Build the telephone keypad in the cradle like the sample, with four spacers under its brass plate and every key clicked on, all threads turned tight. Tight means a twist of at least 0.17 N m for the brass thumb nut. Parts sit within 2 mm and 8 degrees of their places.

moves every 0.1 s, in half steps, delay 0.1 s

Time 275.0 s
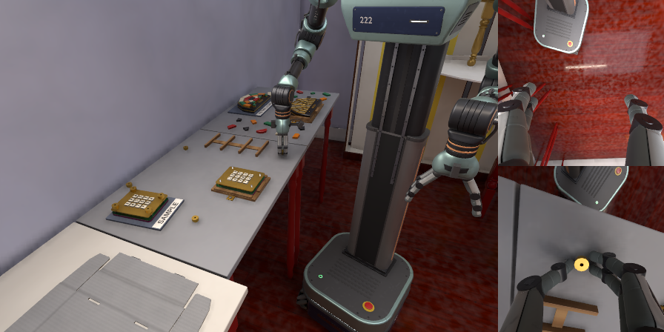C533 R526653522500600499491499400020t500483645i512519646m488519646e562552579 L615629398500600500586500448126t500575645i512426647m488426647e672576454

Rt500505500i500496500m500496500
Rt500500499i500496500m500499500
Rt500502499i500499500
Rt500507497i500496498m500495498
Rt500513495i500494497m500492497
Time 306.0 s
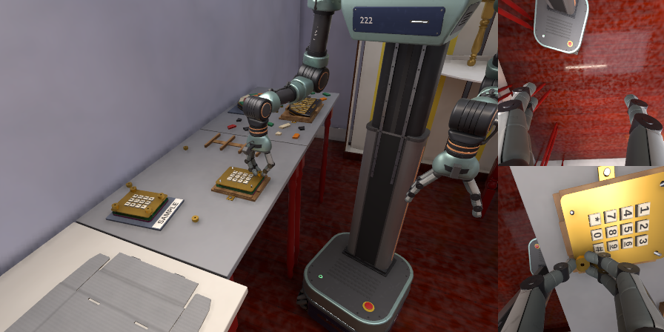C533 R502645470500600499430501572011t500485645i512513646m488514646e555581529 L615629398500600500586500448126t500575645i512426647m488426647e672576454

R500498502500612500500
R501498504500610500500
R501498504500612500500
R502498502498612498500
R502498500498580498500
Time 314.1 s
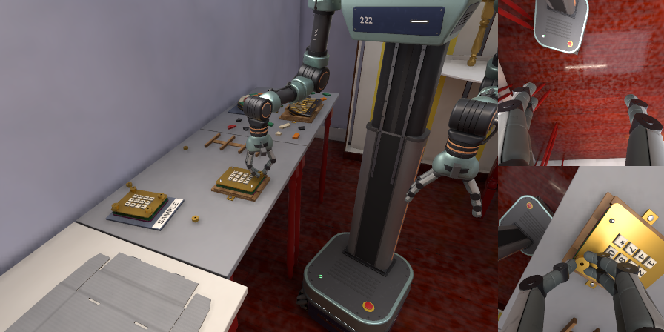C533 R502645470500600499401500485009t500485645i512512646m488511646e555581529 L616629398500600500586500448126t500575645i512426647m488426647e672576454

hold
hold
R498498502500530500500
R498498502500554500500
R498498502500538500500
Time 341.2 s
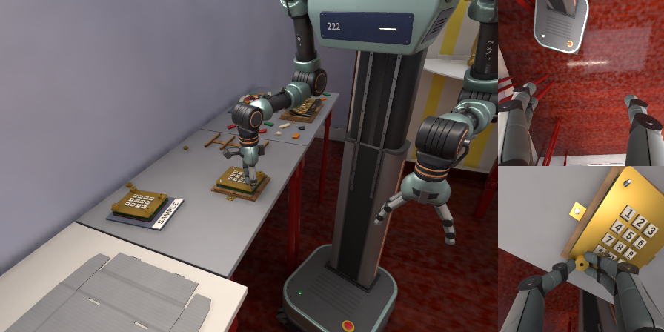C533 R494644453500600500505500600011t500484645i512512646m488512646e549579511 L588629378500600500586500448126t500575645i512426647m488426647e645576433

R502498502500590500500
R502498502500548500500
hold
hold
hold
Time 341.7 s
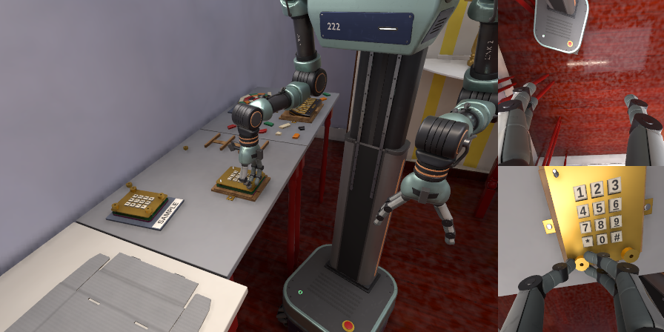C533 R494644454500600500554500584011t500484645i512512646m488512646e549579511 L588629378500600500586500448126t500575645i512426647m488426647e645576433

hold
hold
R502496502
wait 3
Rt500507498i500496499m500496499
R502496502500498500500t500501500i500499500m500499500
R502496502500492500500t500499500i500501500m500501500
R502496502500480500500t500498500i500503500m500503500
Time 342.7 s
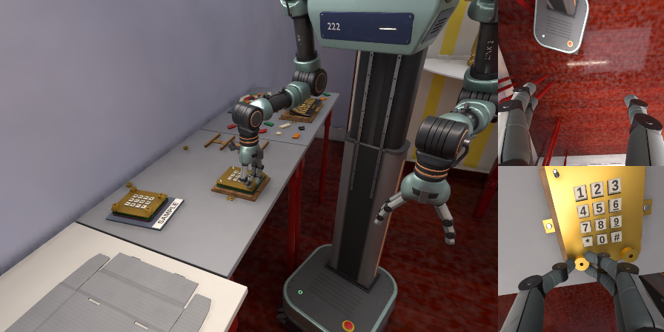C533 R494644454500600500552500586013t500483646i512513647m488513647e549579511 L588629378500600500586500448126t500575645i512426647m488426647e645576433

R500496502500444500500t500497499i500503499
R500496502500408500500
R500498500500390500500m500502499
R502500500500386500500i500503500m500503499
R502500500500386500500t500501501i500503501m500503500
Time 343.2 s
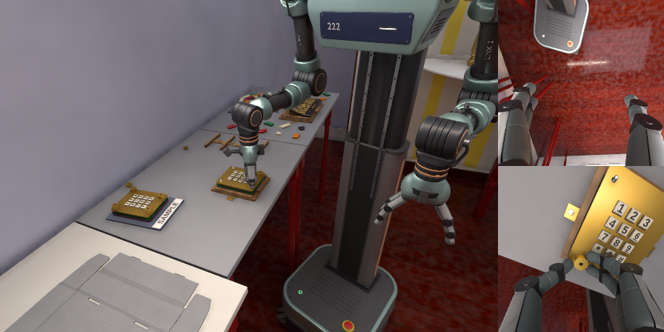C533 R494644454500600500474500596019t500480645i512516646m488516646e549579511 L588629378500600500586500448126t500575645i512426647m488426647e645576433

R502498500500386500500t500500501
R500498500500386500500
R500498502500386500500
R502500502500388500500m500501500
R502500500500390500500
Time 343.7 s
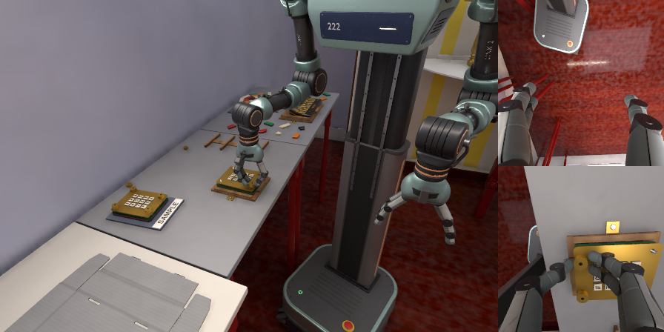C533 R494644454500600500406500533022t500480646i512519647m488518646e549579511 L588629378500600500586500448126t500575645i512426647m488426647e645576433

R500498500500386500500
R500498500500388500500
R500498500500386500500
R502500502500386500500
R502500502500388500500
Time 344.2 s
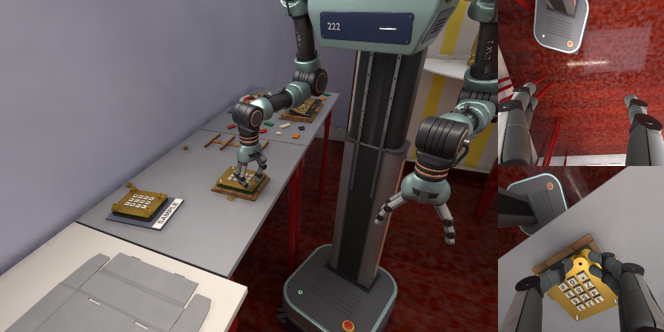C533 R494644454500600500434500425022t500480646i512519647m488519646e549579511 L588629378500600500586500448126t500575645i512426647m488426647e645576433

R500498500500390500500
R500498500500386500500
R500498500500388500500
R502500502500388500500
R502500502500388500500
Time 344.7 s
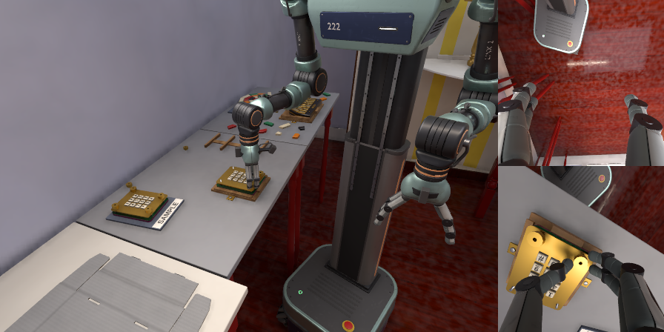C533 R494644454500600500532500405022t500480646i512519647m488519646e549579511 L588629378500600500586500448126t500575645i512426647m488426647e645576433

R500498502500386500500
R500498500500390500500
R500500500500390500500
R500500500502390500500
R500498502500386500500
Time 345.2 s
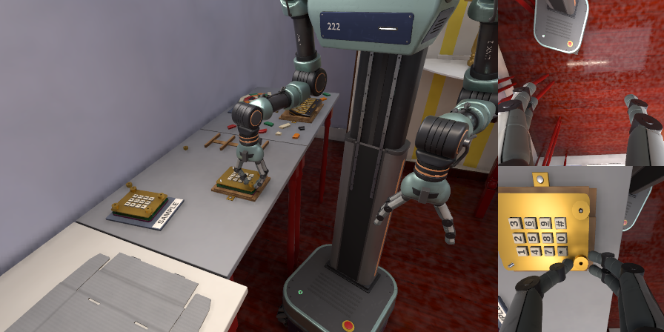C533 R494644454500600500598500482022t500480646i512519647m488519646e549579511 L588629378500600500586500448126t500575645i512426647m488426647e645576433

R502498500500386500500
R502498500500388502500
R502498500500422500500
R502500502500466500500
R500500502
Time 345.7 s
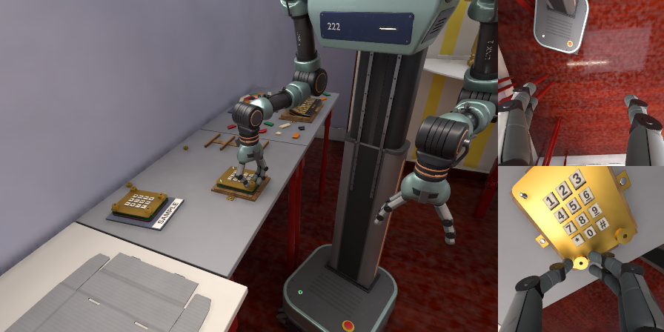C533 R494644454500600500582500557022t500480646i512519647m488519646e549579511 L588629378500600500586500448126t500575645i512426647m488426647e645576433

hold
R500498500500500500500
hold
Rt500505500i500495500m500495500
hold
R502500500500502500500t500505500i500495500
R502502500500504500500t500500499i500495500m500495500
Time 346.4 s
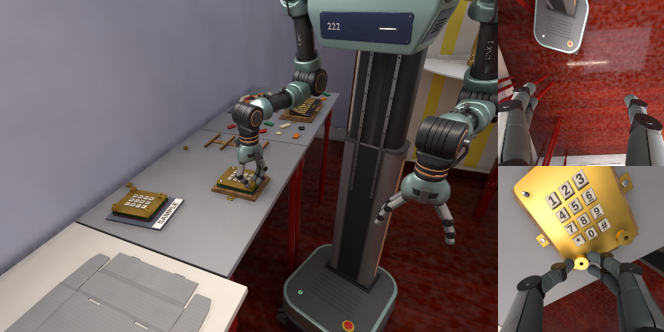C533 R494644454500600500582500558017t500482646i512516647m488516647e549579511 L588629378500600500586500448126t500575645i512426647m488426647e645576433

Ri500499499m500495500
R502502502500502500500m500498500
R500500502500504500500t500507498i500497498m500498499
R500500500500508500500t500512497i500493498m500496498
R500500500500522500500t500511497i500494499
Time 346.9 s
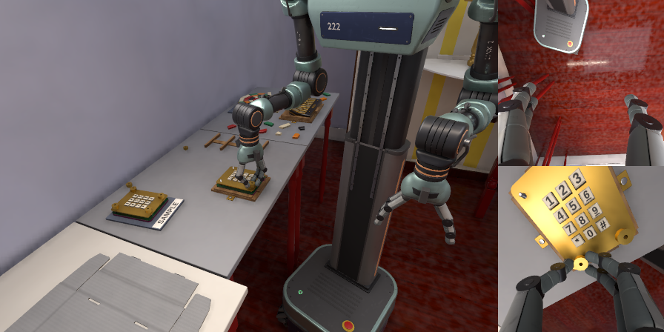C533 R494644454500600500583500555015t500482645i512514646m488513647e549579511 L588629378500600500586500448126t500575645i512426647m488426647e645576433

R502500502500560500500t500510497i500493498m500494497
R502500502500596500500t500511496i500491497m500493497
R502500502500610500500t500512496i500490497m500492497
R502500500498612500500t500513495m500492497
R502498500498612500500t500512495i500492497
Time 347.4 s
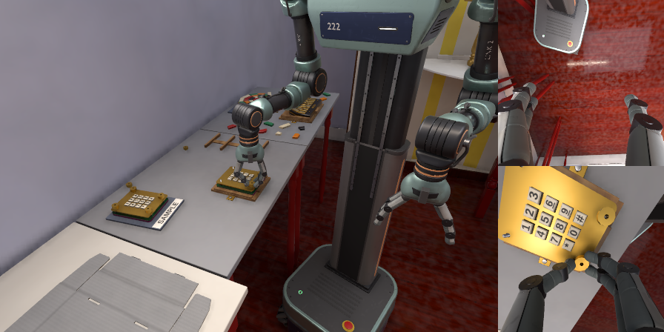C533 R494644454500600500600500494012t500484645i512513646m488513646e549579511 L588629378500600500586500448126t500575645i512426647m488426647e645576433

R502498500500614500500t500513495i500491497m500492497
R502500500500612500500
R500500500500614500500t500509497i500494498m500495498
R500498500500612500500t500510496i500493497m500494497
R500498498500612500500t500512495i500492497m500492497
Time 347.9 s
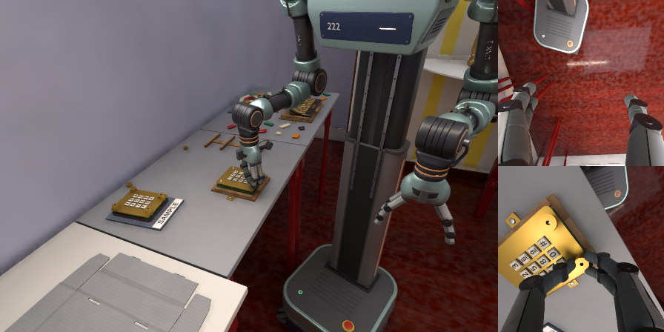C533 R494644454500600500533500406012t500484645i512513647m488513646e549579511 L588629378500600500586500448126t500575645i512426647m488426647e645576433

R500500498500612500500t500510496i500493497m500494497
R500498500500614500500i500494498m500494498
R500498500500612502500t500511495i500493497m500493497
R500500500500612502500t500510497m500494498
R500498500500614500500t500509497i500493498
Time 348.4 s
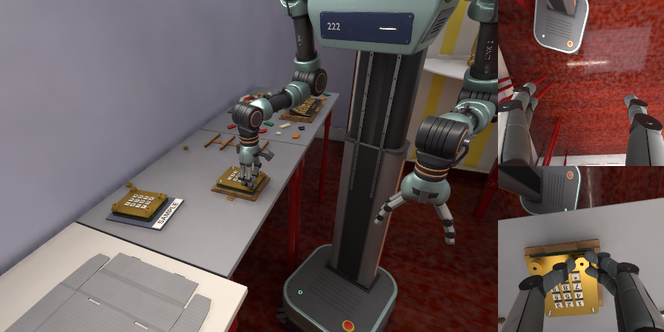C533 R494644454500600500434500425012t500484645i512513646m488513646e549579511 L588629378500600500586500448126t500575645i512426647m488426647e645576433

R500498500498614500500
R500500500500612500500t500511496i500492497m500492497
R500498502500612500500t500510496i500493497m500493497
R500498502500614500500t500509497m500494498
R500500502500612500500
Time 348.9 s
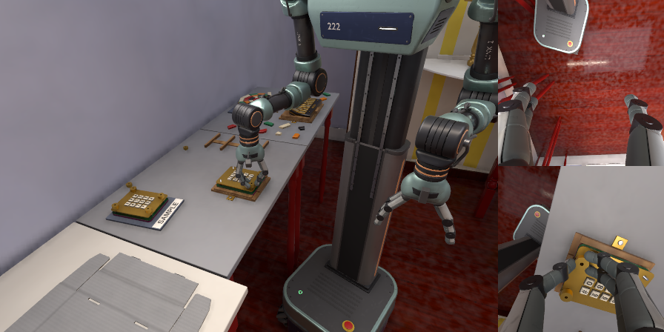C533 R494644454500600500402500522012t500484645i512513647m488513646e549579511 L588629378500600500586500448126t500575645i512426647m488426647e645576433

R500498502500614500500
R500498502500614500500
R500500502500612500500i500494498
R502498502500614500500
R502498502500610500500t500511495i500493497m500493497
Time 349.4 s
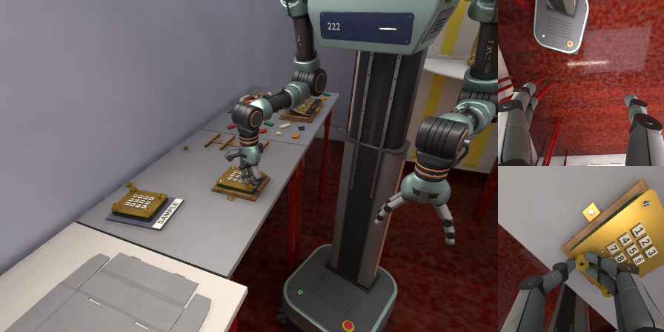C533 R494644454500600500464500593012t500484646i512513646m488513646e549579511 L588629378500600500586500448126t500575645i512426647m488426647e645576433

R502500502500612500500t500509497i500494498m500494498
R502498502500610500500
R502498502500572500500t500509497
R502498502500526500500
hold
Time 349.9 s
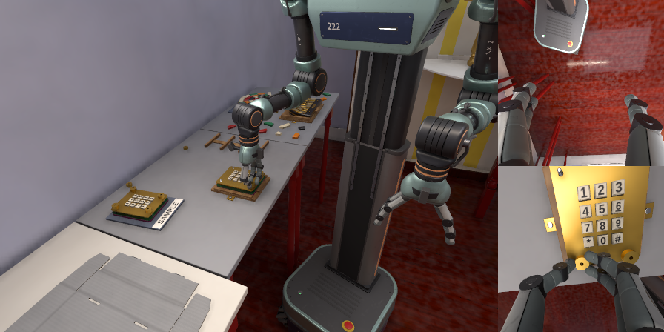C533 R494644454500600500554500584012t500484646i512513647m488513646e549579511 L588629378500600500586500448126t500575645i512426647m488426647e645576433

hold
Rt500505498i500496499m500497499
R502498502500496500500t500501500i500499500m500499500
R500496502500492500500t500499500i500501500m500501500
R500496500500480500500t500497500i500503500m500503500
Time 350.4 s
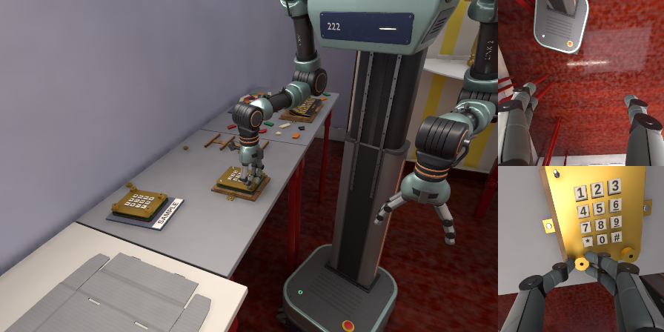C533 R494644454500600500552500585014t500483646i512514647m488513647e549579511 L588629378500600500586500448126t500575645i512426647m488426647e645576433

R500498500500444500500t500497500i500504500m500504500
R502498500500408500500t500497500
R502498500500392500500i500503500m500503500
R500498500500388500500
R500498502500386500500t500500499
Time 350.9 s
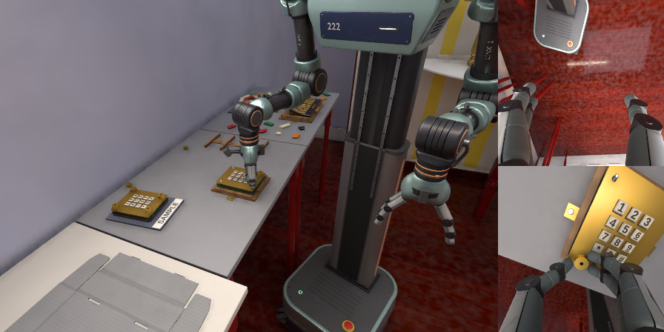C533 R494644454500600500483500599022t500479646i512518647m488518647e549579511 L588629378500600500586500448126t500575645i512426647m488426647e645576433

R500498502500388500500m500501500
R502498500500386500500
R502498500500388500500
R500500500500388500500
R500500502500386500500
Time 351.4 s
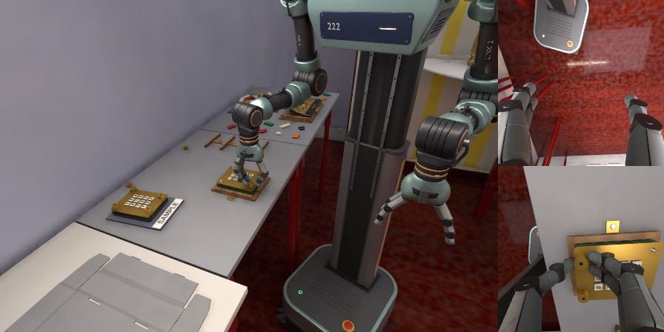C533 R494644454500600500405500533022t500480645i512519647m488519647e549579511 L588629378500600500586500448126t500575645i512426647m488426647e645576433

R500498502500390500500
R502498500500388500500
R502500500500388500500
R500500500500388500500
R500498500500388500500
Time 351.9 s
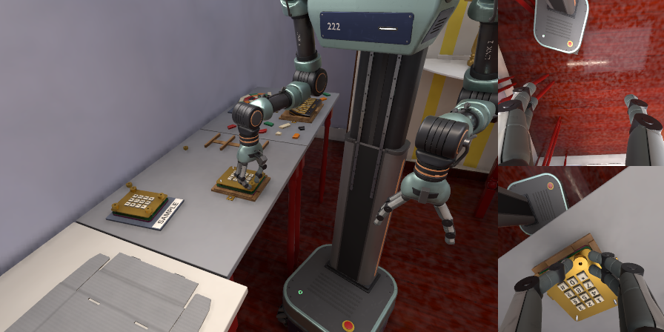C533 R494644454500600500432500426022t500479645i512519647m488519647e549579511 L588629378500600500586500448126t500575645i512426647m488426647e645576433

R500498500500386500500
R502498502500388500500
R502500502500388500500
R500500500500388500500
R500498500500388500500
